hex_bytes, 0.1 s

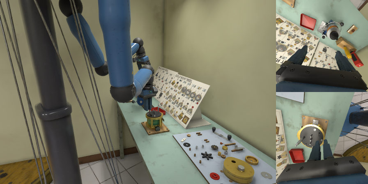R 48 385 915, 0 100 1, -81 1 -58, 14. L 52 224 1235, 23 96 18, -62 0 79, 94. Base. Camera 527, -1 30 96, 100 3 0

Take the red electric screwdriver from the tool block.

85685F7FD800800800D99800800800800800800000800800800
